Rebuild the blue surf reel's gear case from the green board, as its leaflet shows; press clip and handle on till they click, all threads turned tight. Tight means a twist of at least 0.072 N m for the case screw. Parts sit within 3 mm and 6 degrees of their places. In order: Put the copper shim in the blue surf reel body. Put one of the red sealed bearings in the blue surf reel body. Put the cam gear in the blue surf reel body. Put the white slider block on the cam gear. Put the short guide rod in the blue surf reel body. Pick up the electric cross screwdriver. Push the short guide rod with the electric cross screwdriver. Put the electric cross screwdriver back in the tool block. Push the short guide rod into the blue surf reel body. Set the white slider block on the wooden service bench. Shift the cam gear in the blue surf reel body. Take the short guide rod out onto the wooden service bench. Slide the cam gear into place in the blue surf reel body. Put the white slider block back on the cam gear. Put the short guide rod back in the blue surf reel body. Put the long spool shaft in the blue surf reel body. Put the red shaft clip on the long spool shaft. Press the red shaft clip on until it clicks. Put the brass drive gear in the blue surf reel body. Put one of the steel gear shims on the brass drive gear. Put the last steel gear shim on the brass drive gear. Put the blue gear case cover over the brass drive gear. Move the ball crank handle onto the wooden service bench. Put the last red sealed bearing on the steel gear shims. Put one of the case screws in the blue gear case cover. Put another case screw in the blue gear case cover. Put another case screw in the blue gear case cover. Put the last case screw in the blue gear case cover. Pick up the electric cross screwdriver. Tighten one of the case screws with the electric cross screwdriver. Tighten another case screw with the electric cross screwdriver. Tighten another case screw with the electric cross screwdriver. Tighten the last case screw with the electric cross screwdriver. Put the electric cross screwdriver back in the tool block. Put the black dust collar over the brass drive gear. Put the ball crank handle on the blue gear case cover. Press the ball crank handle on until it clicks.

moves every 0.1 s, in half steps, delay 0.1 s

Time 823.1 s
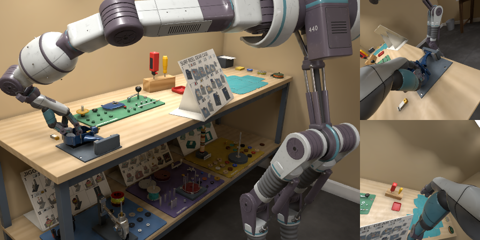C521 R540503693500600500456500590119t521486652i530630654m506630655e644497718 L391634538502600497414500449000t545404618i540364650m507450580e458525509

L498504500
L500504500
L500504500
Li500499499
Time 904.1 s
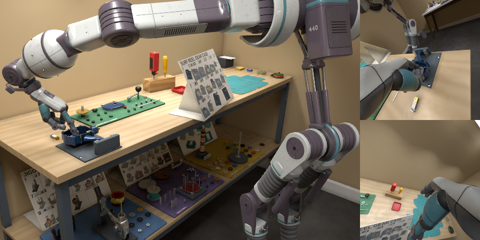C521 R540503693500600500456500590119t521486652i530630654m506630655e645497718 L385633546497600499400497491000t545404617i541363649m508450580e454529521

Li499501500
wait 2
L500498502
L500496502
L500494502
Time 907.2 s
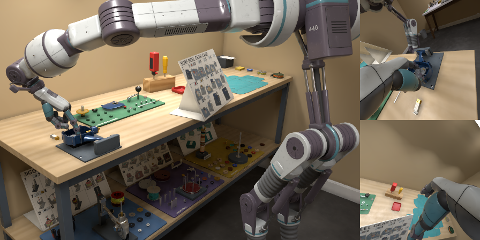C521 R540503693500600500456500590119t521486652i530630654m506630655e645497718 L387632548497600499400497491000t545404617i540363649m508450580e454528518

hold
Li500501500
hold
hold
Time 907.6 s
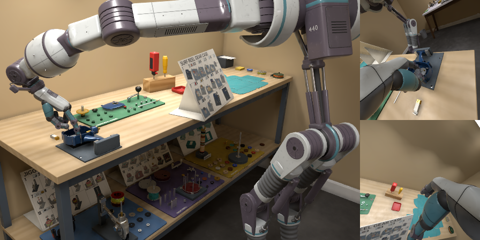C521 R540503693500600500456500590119t521486652i530630654m506630655e645497718 L387632548497600499400497491000t545404617i540364649m508450580e454528518

hold
Li501501501
L500502500
hold
hold
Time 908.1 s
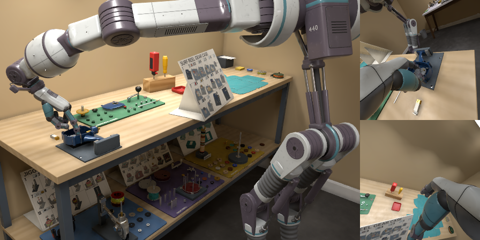C521 R540503693500600500456500590119t521486652i530630654m506630655e645497718 L387633548497600499400497491000t545404617i540364650m508450580e454528518

L500502498
Li500501500
hold
hold
hold
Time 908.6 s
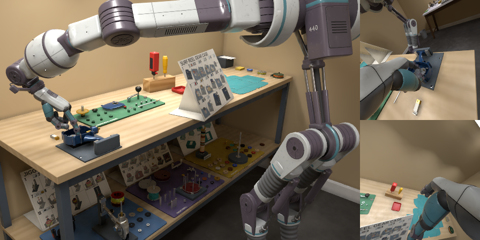C521 R540503693500600500456500590119t521486652i530630654m506630655e645497718 L387633548497600499400497491000t545404617i540364650m508450580e454528518

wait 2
L502502498
L501502496
hold
L499500496
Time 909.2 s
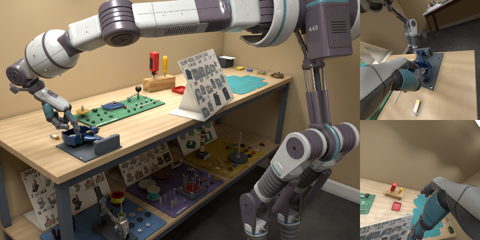C521 R540503693500600500456500590119t521486652i530630654m506630655e645497718 L388633547497600499400497491000t545404617i540364650m508450580e454528518

hold
L500502498
hold
hold
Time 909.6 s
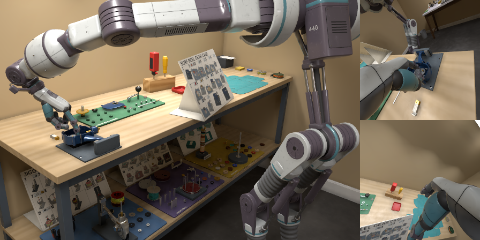C521 R540503693500600500456500590119t521486652i530630654m506630655e645497718 L388633547497600499400497491000t545404617i540364650m508450580e454528518

Li500500501
hold
hold
L500500500
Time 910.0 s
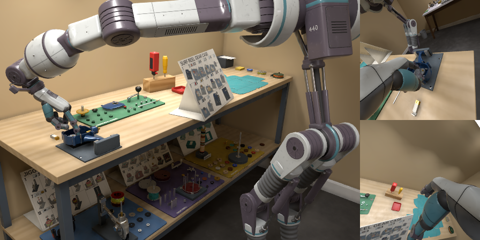C521 R540503693500600500456500590119t521486652i530630654m506630655e645497718 L388633547497600499400497491000t545404617i540364650m508450580e454528518

L500498500i500501500
L500496500
L500496500
L500496500i501499499
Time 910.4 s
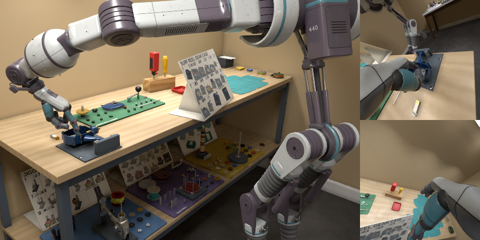C521 R540503693500600500456500590119t521486652i530630654m506630655e645497718 L388632547497600499400497491000t545404617i540365650m508450580e455527517

L502496498
L501496496i500499499
L501494494
L502492491
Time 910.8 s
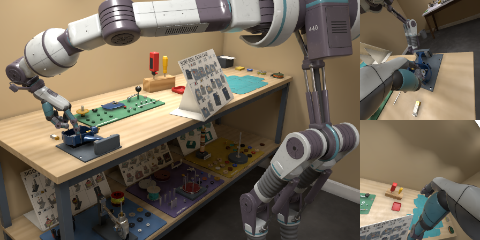C521 R540503693500600500456500590119t521486652i530630654m506630655e645497718 L388631546497600499400496491000t545404617i540364649m508450580e455527516

L502494487
L499496486
L497498484
L495502487
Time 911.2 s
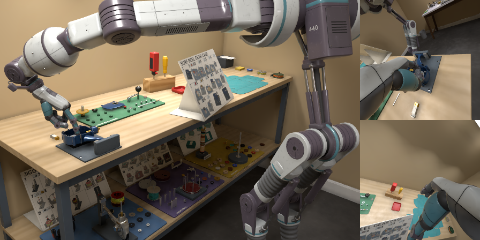C521 R540503693500600500456500590119t521486652i530630654m506630655e645497718 L388630543497600499400496491000t545404617i540364649m508450580e455526514

L496506489
L498506492
L499506496
L500506498
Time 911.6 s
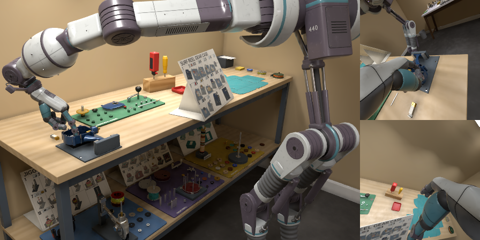C521 R540503693500600500456500590119t521486652i530630654m506630655e645497718 L387631541497600499400497491000t545404617i540364649m508450580e455526515

hold
L498502498
hold
L500502500
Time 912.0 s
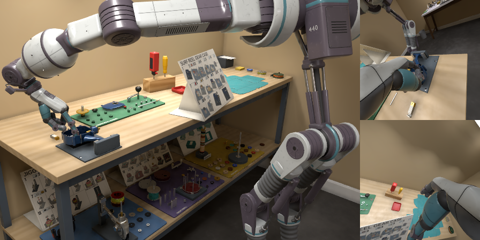C521 R540503693500600500456500590119t521486652i530630654m506630655e645497718 L387632541497600499400497491000t545404617i540364649m508450580e455527515

hold
hold
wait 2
L498500500
hold
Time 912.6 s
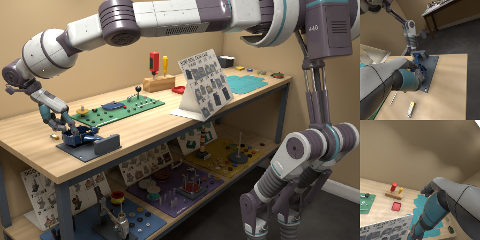C521 R540503693500600500456500590119t521486652i530630654m506630655e645497718 L387632541497600499400497491000t545404617i540364649m508450580e455527515

L496500501
L496500501
L496500503
L496500501
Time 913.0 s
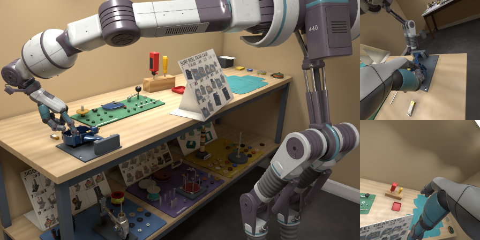C521 R540503693500600500456500590119t521486652i530630654m506630655e645497718 L386632541497600499400497491000t545404617i540364649m508450580e455527516

hold
hold
hold
hold
hold
